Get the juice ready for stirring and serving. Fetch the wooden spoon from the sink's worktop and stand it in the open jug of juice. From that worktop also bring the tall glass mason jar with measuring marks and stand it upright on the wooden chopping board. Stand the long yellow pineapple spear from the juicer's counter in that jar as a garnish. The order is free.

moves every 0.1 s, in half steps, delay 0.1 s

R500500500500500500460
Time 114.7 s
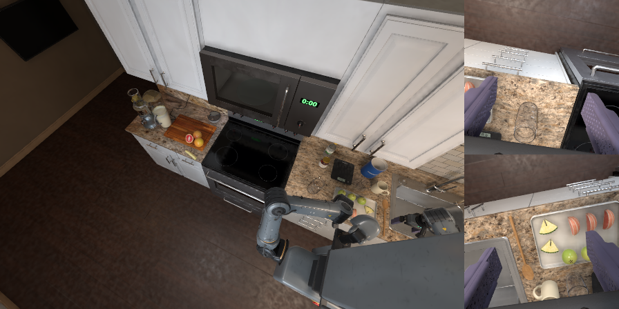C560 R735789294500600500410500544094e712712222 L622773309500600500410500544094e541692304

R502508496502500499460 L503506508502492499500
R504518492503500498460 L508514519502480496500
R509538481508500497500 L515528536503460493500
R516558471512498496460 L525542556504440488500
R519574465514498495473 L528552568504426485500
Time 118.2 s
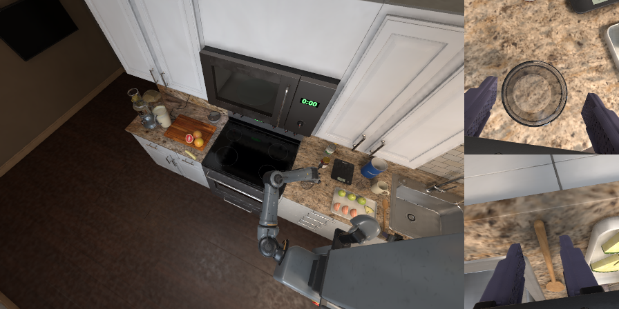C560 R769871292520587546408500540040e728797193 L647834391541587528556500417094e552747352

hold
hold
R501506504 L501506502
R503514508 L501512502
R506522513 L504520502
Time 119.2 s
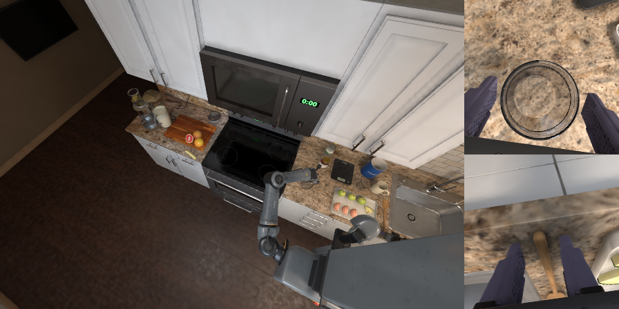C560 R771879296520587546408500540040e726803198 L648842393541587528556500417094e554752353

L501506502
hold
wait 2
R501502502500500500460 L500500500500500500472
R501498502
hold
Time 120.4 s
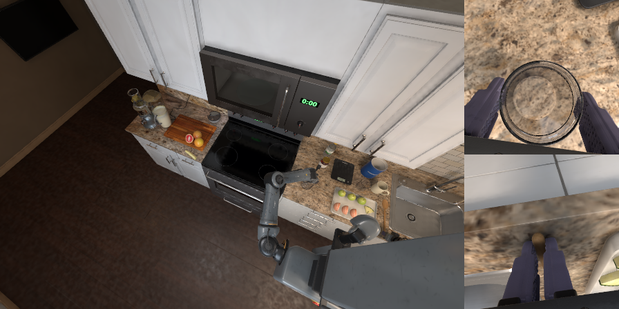C560 R771879296520587546408500540011e726804198 L648843393541587528556500417080e554753353

R500490500 L499496498
R499476498 L499492498
R500452500 L501484502
R501432502 L502474503
R498416504500494497500 L501466502
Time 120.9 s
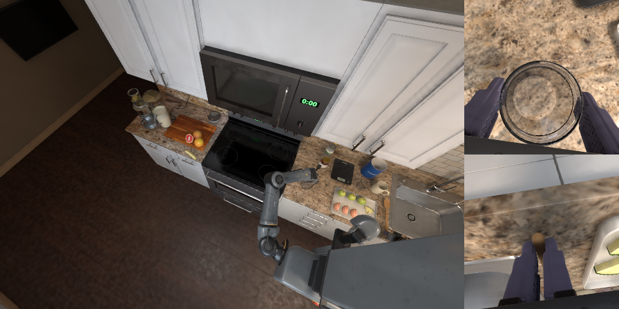C560 R771872296520587545409500540011e727801197 L648842393541587528556500417080e554752353

R492408506497484492500 L500460500
R481408511494466485500 L494460499
R471408521493450476500 L487460499e482474495
R465410523491438470500 L476464497e472472495
R461412525491432467500 L469466497e465474495
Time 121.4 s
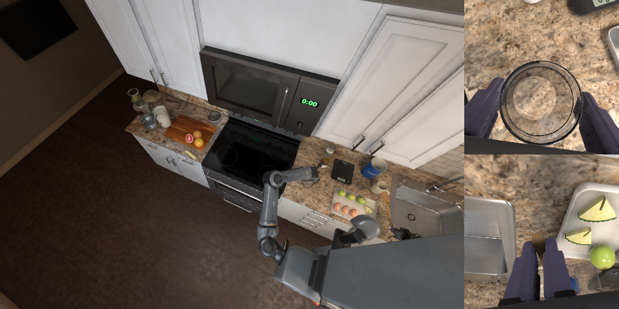C560 R766846299519586547402516510011e730791196 L646832393541587528556500417080e551747352

R461412525490432465500 L462470495
R460412526492432464500e510468518 L458470493
R460410526492432464500e512454516 L454470493
R460410523492434464500e511458522 L453470492
R455414527494434463500e508466526 L453472492
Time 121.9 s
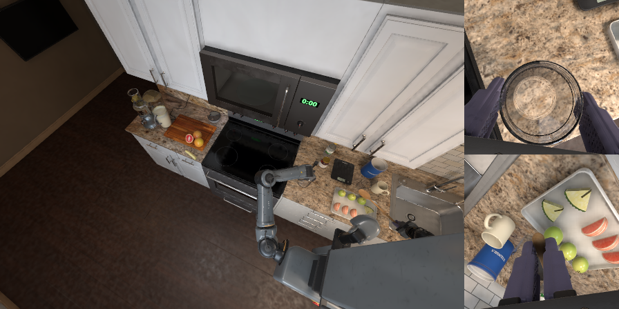C560 R755822305516585551427545448011e733782200 L635824391541587528556500417080e540741350

R450420530494434463500e508464529 L453470492
R447430532494436463500e507464531 L454474493
R445436534495440465500e506460533 L457476494e474498494
R442436536495440465500e503450532 L454478493e450494489
R439434538496438463500e500442532 L453474492500500497500e445492485
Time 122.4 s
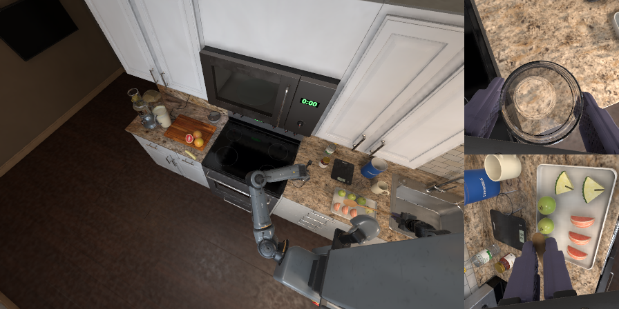C560 R740802313514583554490555417011e735772209 L622817389540587528556500417080e526737348

R436432538495436462500e497440534 L448476492e446494482
R436432538497434461500e495440538 L447478491e447496481
R436430538497434461500e490438539 L448478492
R433432537497436458500e487434536 L450478491
R434432539497436458500e480424531 L450480491
